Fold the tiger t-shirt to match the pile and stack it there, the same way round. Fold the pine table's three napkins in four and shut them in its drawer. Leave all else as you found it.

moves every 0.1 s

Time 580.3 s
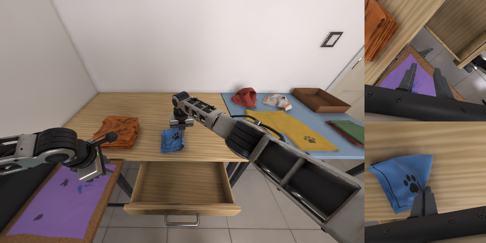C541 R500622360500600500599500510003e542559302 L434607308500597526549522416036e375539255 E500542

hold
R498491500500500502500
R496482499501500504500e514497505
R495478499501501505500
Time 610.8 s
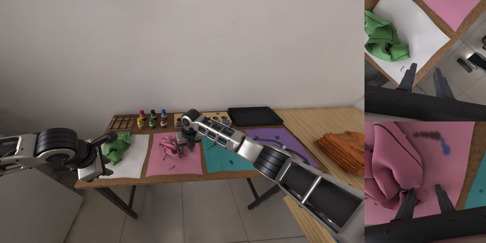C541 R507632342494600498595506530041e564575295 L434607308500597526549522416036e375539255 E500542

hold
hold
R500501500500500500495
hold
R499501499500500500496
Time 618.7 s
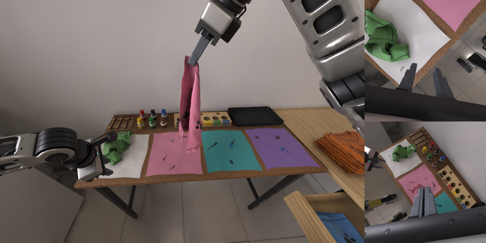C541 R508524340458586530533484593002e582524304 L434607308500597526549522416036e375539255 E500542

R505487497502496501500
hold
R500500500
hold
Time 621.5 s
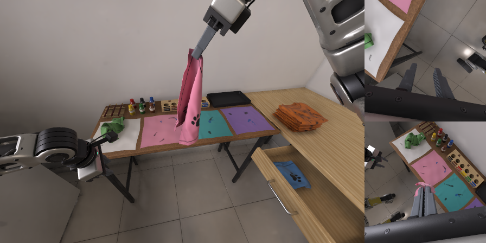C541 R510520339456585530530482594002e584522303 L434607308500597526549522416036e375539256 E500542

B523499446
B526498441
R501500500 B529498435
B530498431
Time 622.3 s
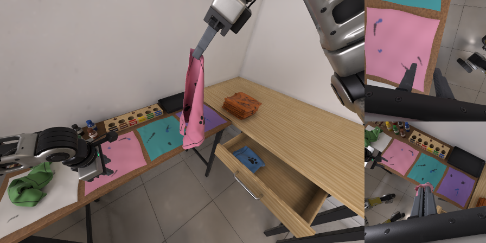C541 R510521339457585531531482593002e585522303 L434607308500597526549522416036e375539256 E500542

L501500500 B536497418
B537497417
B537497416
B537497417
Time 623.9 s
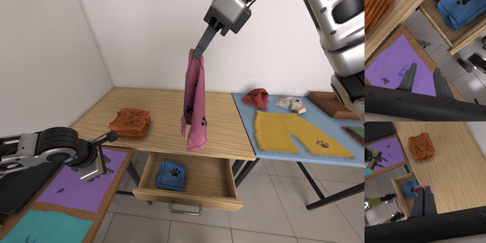C541 R510521339456585531531482593002e584522303 L434607308500597526549522416036e375539256 E500542

R499499499 L499500499 B513500469
B511500475
B508500482
R499500500 B505500489
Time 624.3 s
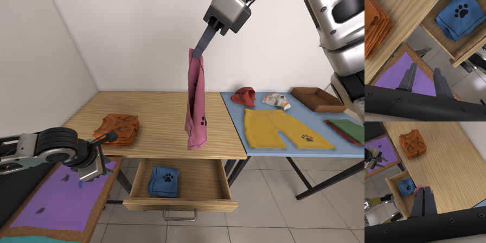C541 R510520339457585531531482593002e584522303 L434607308500597526549522416036e375539255 E500542

R499500500 L499499499
hold
hold
hold
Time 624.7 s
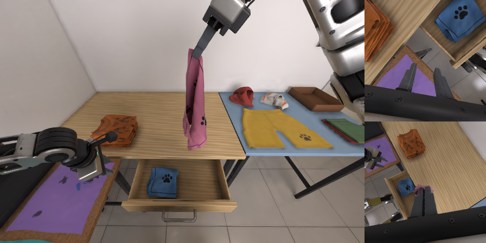C541 R510520339457585531531482593002e584522303 L434606308500597526549522416036e375539255 E500542

hold
hold
hold
hold
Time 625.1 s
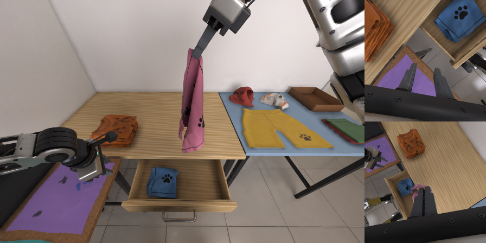C541 R510520339457585531531482593002e584522303 L434606308500597526549522416036e375539255 E500542

hold
hold
hold
hold
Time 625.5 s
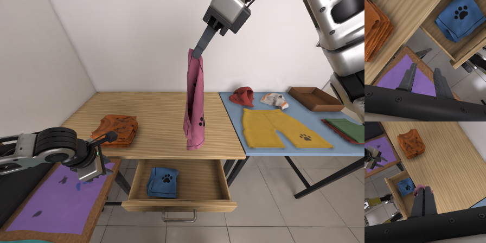C541 R510520339457585531531482593002e584522303 L434606308500597526549522416036e375539255 E500542

hold
hold
hold
hold
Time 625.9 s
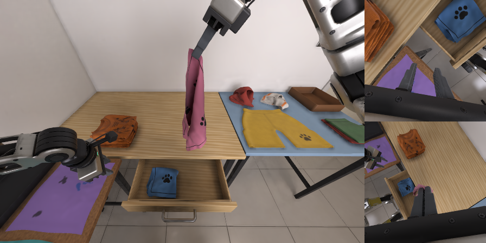C541 R510520339457585531531482593002e584522303 L434606308500597526549522416036e375539255 E500542

hold
hold
hold
hold
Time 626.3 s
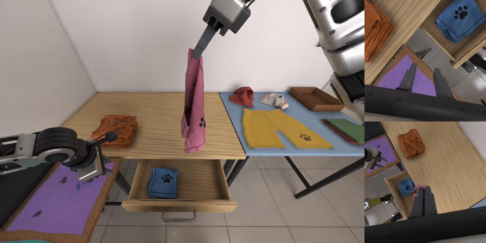C541 R510520339457585531531482593002e584522303 L434606308500597526549522416036e375539255 E500542

hold
hold
hold
hold
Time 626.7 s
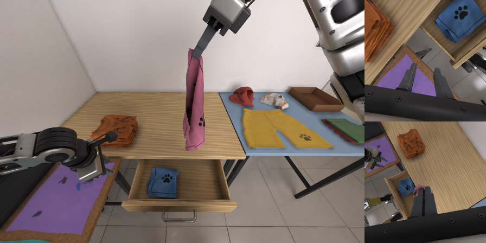C541 R510520339457585531531482593002e584522303 L434606308500597526549522416036e375539255 E500542

hold
hold
hold
R500500500500501500500
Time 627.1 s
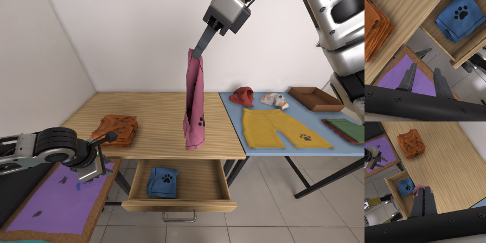C541 R510520339457585531531482593002e584522303 L434606308500597526549522416036e375539255 E500542

R500500501500503500500
R500500502500504500500
R501500502500504500500
R501500501500505500500
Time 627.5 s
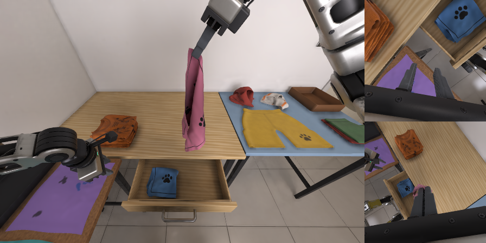C541 R510520339458585533535482592002e584522303 L434606308500597526549522416036e375539255 E500542

R501500502500506500500
R501500502500506500500
R501500502500506500500
R501500502500506500500 L502499501503499496500
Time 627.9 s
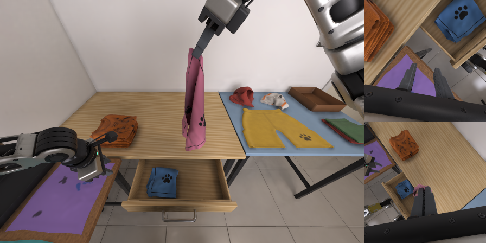C541 R510521340461585536543482588002e584521303 L434606308500597526549522416036e375539255 E500542

R501500503500507500500 L504497502506499492500
R500499503500508500500 L505495502507499491500
R500499503500508500500 L506493503506499490500
R501500503500508500500 L508492504506499490500
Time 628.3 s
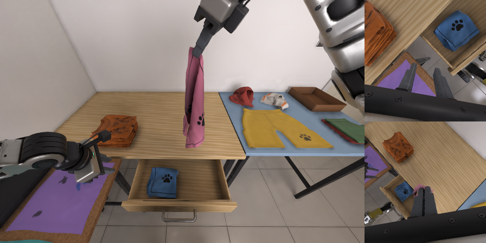C541 R511520341466585540553482583002e583520303 L436604309512593534554523419036e373537249 E500542

R501501503500508500500e501491498 L509491505507498490500
R501500503500508500500 L511489505507498491500
R502499503500509500500e502490497 L511488505507499491500
R502501503500509500500 L512488506507499490500
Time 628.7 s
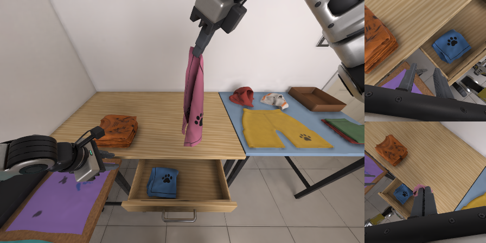C541 R511520343471585544563482575002e583516302 L441600311524586544559523423036e372535244 E500542

R501500503500509500500 L512487506507498490500
R501500503500509500500 L514487506506498490500
R501500504500510500500 L514487506506499490500
R501500504500510500500 L514488506507499491500
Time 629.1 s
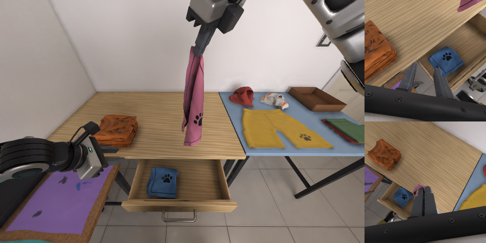C541 R512520344477585548573482566002e582514303 L447594314535577553564521426036e372534242 E500542

R501500504500510500500e498490498 L514489506507498491500
R502500504501510500500e501486496 L514490507507499490500
R502499503501510500500e499489497 L514491507507499490500
R501499503500509500500 L513493507507498491500
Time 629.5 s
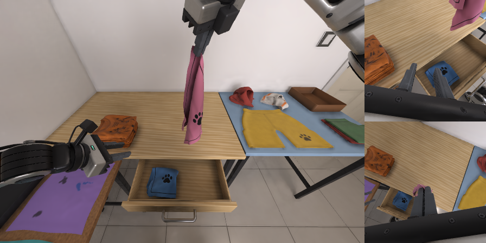C541 R512521346485584551582482554002e581510302 L453590317544565561569520430036e372535242 E500542

R501500504500509500500 L513494506506498491500
R501500504500510500500e496490498 L514495507506499491500
R501500503500510500500e497486496 L515497507506499492500
R501500503500510500500 L516497508506499492500
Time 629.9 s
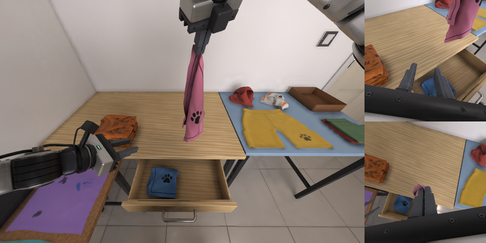C541 R513520347493585553589482541002e579506301 L459588320550553568573517433036e372538246 E500542

R502500504500509500500 L518497510506499492500
R502500504500509500500 L519497511505499492500
R501500503500509500500e494491498 L521497510505498492500
R500500503500509500500 L521496510506498492500
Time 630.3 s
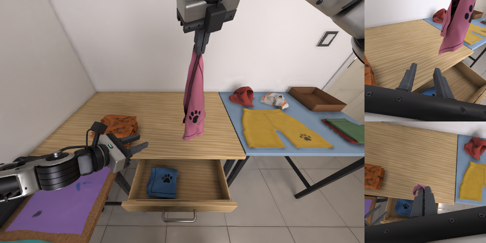C541 R513521349500585553594482529002e576503301 L467586324555541573576513436036e375545253 E500542

R501499503500509500500e495489497 L521497511506499492500
R501500503500509500500 L521497512505499493500
R501500503500509500500e494491497 L520497511505499493500
R501500503500508500500 L519497510506499492500e512521513
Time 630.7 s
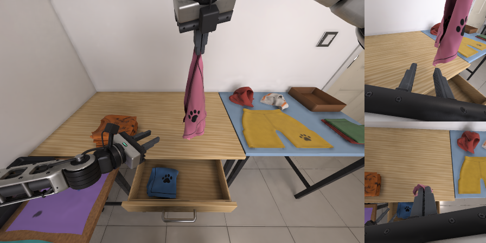C541 R514521350508585553597482515002e574499300 L476585329558529577578509438036e380555260 E500542

R501499503500507500500 L518497510506498492500
R501500503500507500500e494495499 L517498509505498492500
R501500503500507500500 L515498508505499492500
R501500502500507500500e495493497 L512497507506499493500
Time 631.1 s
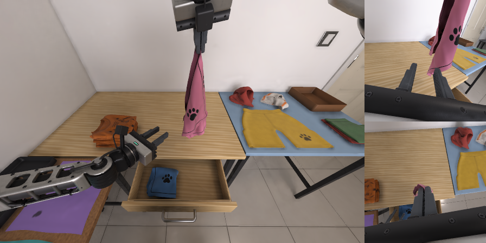C541 R514520352513585551598482505002e571497299 L484584333559515580580504440036e385564263 E500542

R501501502500507500500 L510497506506499493500
R501500502500506500500 L507498504505499492500
R501499502500505500500 L504498502505499493500
R501500502501505500500 L502499501503499496500
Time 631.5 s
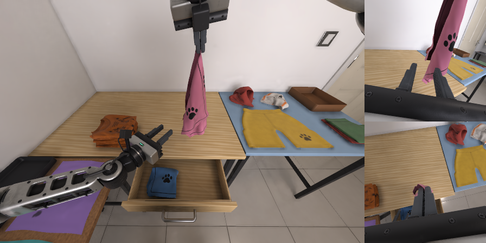C541 R515520353518585550598482496002e569496299 L487583335558502581581501442036e390572262 E500542

R500500501501505500500e496496499
R500500501500504500500
R500500501500503500500e497494497
hold
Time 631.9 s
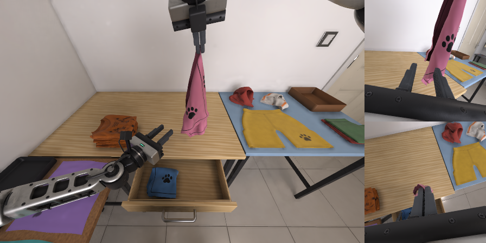C541 R515521353521585549598482490002e567494298 L487583335558501582582500442036e390573262 E500542

hold
hold
hold
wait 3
L503500505501503500500
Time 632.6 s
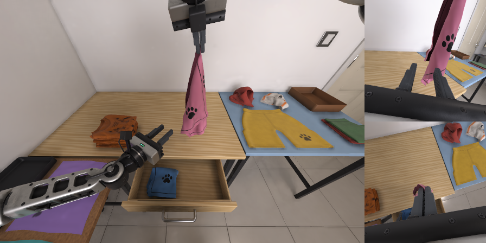C541 R515521353521584549598482490002e567493298 L488583335558501581581500442036e390572262 E500542

L506501510501505499497
L507502513500506500500
L507503513500507500500
L506503512500507500500
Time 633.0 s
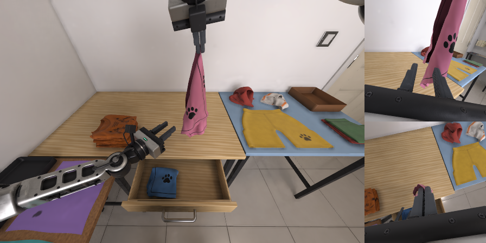C541 R515521353521584549598482490002e567494298 L491584341566500575575500434033e392573264 E500542

L506503511499506500500
L506502512500506500500
L507502512500507500500
L507503511500507500500
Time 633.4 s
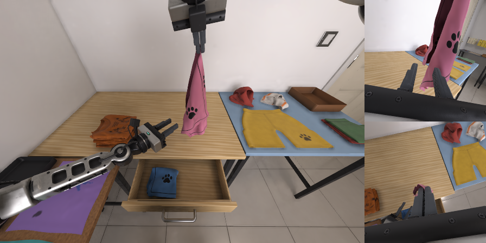C541 R515521353521584549598482490002e567494298 L494585346573500568568500427033e395576266 E500542

L508502511500507500500
L507503512500506500500
L505503511500505500500e526527491
L502503506500503500500e517517494
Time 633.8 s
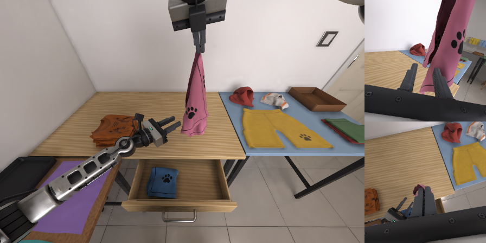C541 R515521353521584549598482490002e567493298 L496586351579500562562500421033e404586263 E500542

L500501502e506505498
Le501500500
L500499501500500500500
hold
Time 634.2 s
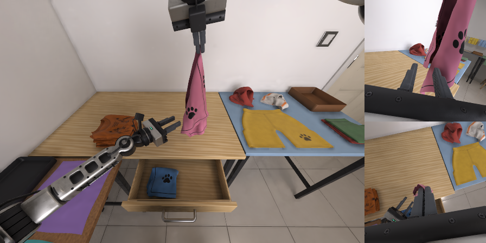C541 R515521353521584549598482490002e567494298 L496586351579500561561500421033e406588262 E500542

hold
L503500500
L507499501
L509499503
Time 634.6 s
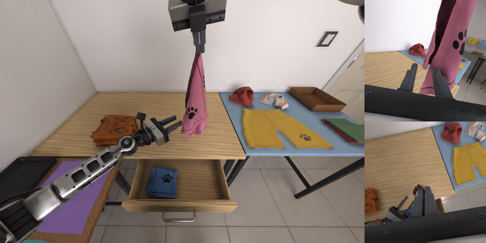C541 R515521353521584549598482490002e567494298 L498586352579500561561500421033e406587264 E500542

L509499504
L509499505
L510499506500500500497
L510500508
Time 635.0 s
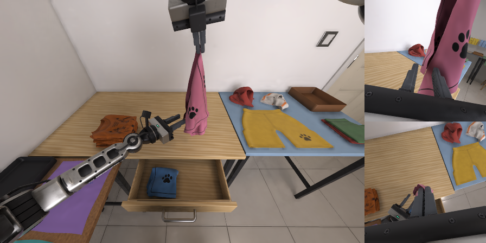C541 R515521353521584549598482490002e567494298 L502585354579500561561500421030e408585269 E500542

L509501509
L507501507
L505500505
L502500503
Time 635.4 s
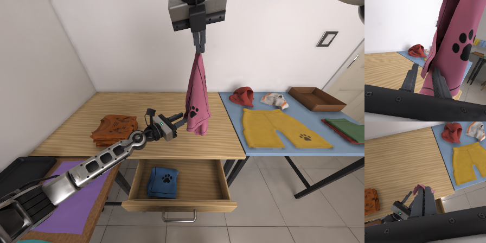C541 R515521353521584549598482490002e567494298 L505586357579500561561500421030e411586272 E500542

hold
hold
L500500500500500500495
hold
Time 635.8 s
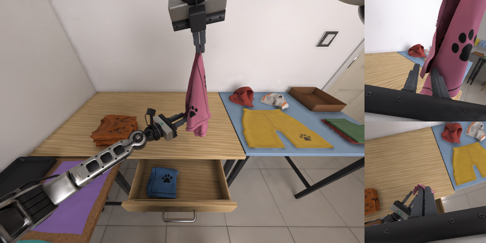C541 R515521353521584549598482490002e567494298 L505586357579500561561500421025e411586272 E500542

L500500500500500500494
hold
L500500500500500500494
hold
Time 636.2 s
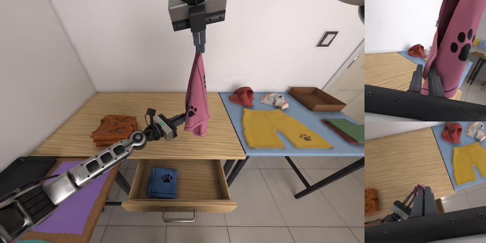C541 R515521353521584549598482490002e567494298 L505586357579500561561500421012e411586272 E500542

L500500500500500500487
hold
hold
hold
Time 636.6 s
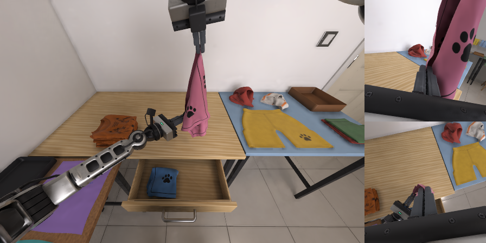C541 R515521353521584549598482490002e567494298 L505586357579500561561500421002e411586272 E500542

hold
hold
hold
hold
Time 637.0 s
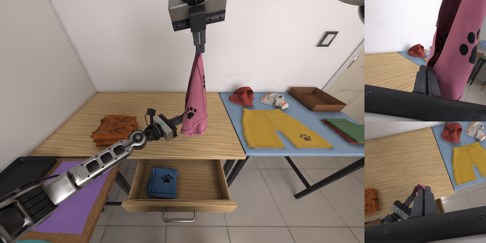C541 R515521353521584549598482490002e567494298 L505586357579500561561500421002e411586272 E500542

hold
hold
hold
hold
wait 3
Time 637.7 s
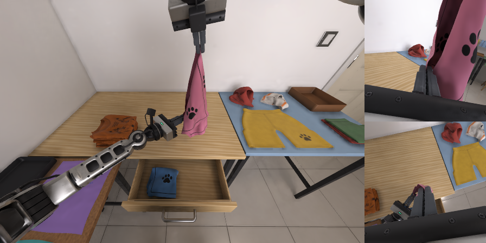C541 R515521353521584549598482490002e567494298 L505586357579500561561500421002e411586272 E500542

hold
hold
hold
hold
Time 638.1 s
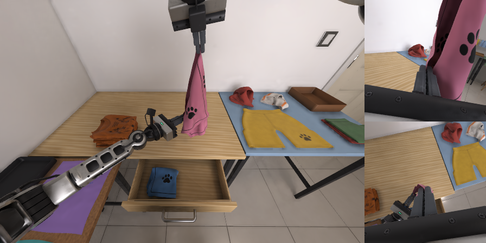C541 R515521353521584549598482490002e567494298 L505586357579500561561500421002e411586272 E500542

hold
hold
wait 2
R501500500500498500500 L503493497501500501500
R502500499500496500500 L497494498500497504500e471451530
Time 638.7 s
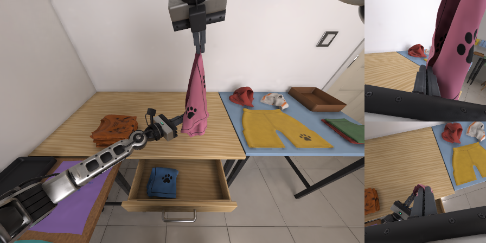C541 R515521353520584550598482491002e568494298 L506584356579500561561500421002e409582274 E500542

R502500498501494500500 L489497499498495505500e471442531
R501500498502493500500 L486498500497494506500e480450522
R502500498502493499500 L487497499498494507500e487458517
R502500498501492499500 L488495499498494508500
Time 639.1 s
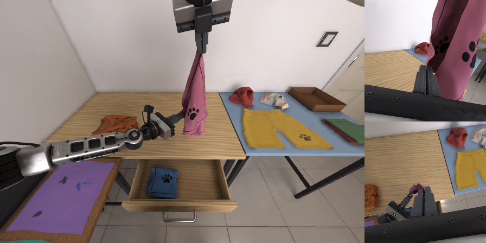C541 R516521352516583553598481500002e572494297 L501583356573508568568504427002e399560285 E500542

R502500498501491500500 L488494498498494508500
R502501498502491500500 L488492497498494508500
R503501498503490500500 L488492497498494508500
R503501497502489499500 L488491497497494508500
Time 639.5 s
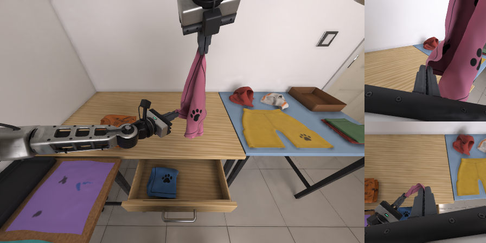C541 R517521352508581557597481514002e578496297 L495579355565518574573510433002e396547288 E500542

R503502497502489499500 L488491497497494509500
R503503497502489499500 L488490497497494509500
R503503497502488500500 L488490497497495509500
R502503497503487500500 L488490496497496510500
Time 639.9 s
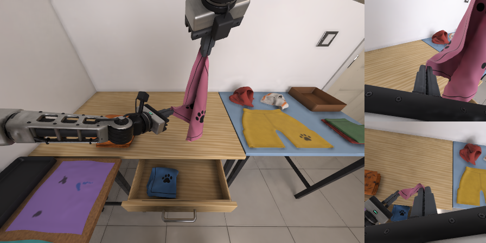C541 R518522350499580561593479529002e585498295 L490575354555530578577518439002e395535289 E500542

R503504497503487499500 L488490496497496510500
R504505497502487499500e518506494 L488489496497497510500
R503505497502486499500 L488490496497497510500
R503505497503486499500 L489490496496498510500
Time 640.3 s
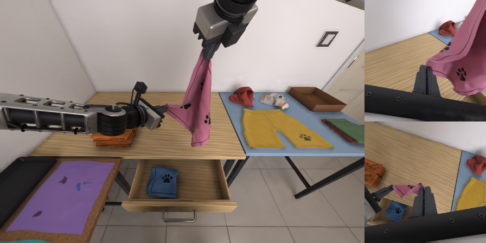C541 R519524349487577562585476547002e592502293 L484571352546541579576527441002e394523288 E500542

R504506497503486500500 L489490496496499510500e502469495
R504506497503486500500 L490490496496500510500
R504507497503486499500 L490491496496501510500
R503508497503486499500 L490491496496502510500e501478492
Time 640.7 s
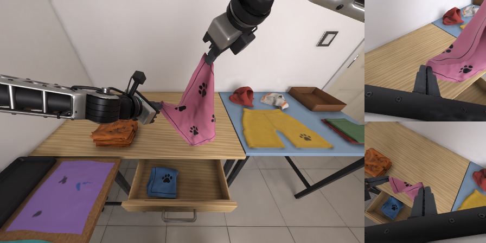C541 R521527348475574562573473563002e600507291 L480566350539552576572534439002e395510285 E500542

R503508496503486499500 L490491496495502509500e498484491
R504509496503485499500 L490492496495503509500e497488491
R503510497503485500500 L490492496495504509500e497491491
R503511497503486500500 L491493496495505509500e497493492
